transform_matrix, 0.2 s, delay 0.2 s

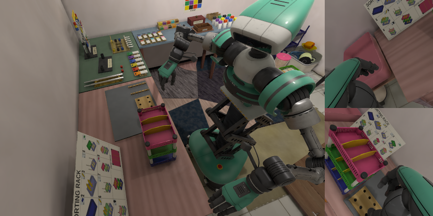R 430 -139 313, 0 0 -100, 93 37 0, 30, tips 15 16 124, 15 78 125, 6 44 74, -10 40 66, -22 39 60. L 426 419 236, 0 -1 -100, -100 1 0, 96, tips 15 12 123, 21 -106 124, 4 -106 125, -13 -107 122, -28 -104 102. Base. Camera 668 486 907, -20 -62 -76, -94 35 -4
right matrix: -0.366 0.931 0.005 0.430 0.931 0.366 -0.004 -0.139 -0.006 0.003 -1.000 0.313; gripper: 0.030; thumb: 0.015 0.016 0.124; index: 0.015 0.078 0.125; middle: 0.006 0.044 0.074; ring: -0.010 0.040 0.066; little: -0.022 0.039 0.060
left matrix: -0.007 -1.000 -0.003 0.426 -1.000 0.007 -0.008 0.419 0.008 0.003 -1.000 0.236; gripper: 0.096; thumb: 0.015 0.012 0.123; index: 0.021 -0.106 0.124; middle: 0.004 -0.106 0.125; ring: -0.013 -0.107 0.122; little: -0.028 -0.104 0.102
base: 0.000 0.000 0.000

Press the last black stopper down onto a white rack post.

right matrix: -0.610 0.792 0.010 0.398 0.792 0.610 -0.002 -0.215 -0.007 0.007 -1.000 0.321; gripper: 0.029; index: 0.015 0.077 0.125; little: -0.021 0.039 0.059
left matrix: -0.006 -1.000 -0.003 0.426 -1.000 0.006 -0.007 0.418 0.007 0.003 -1.000 0.236
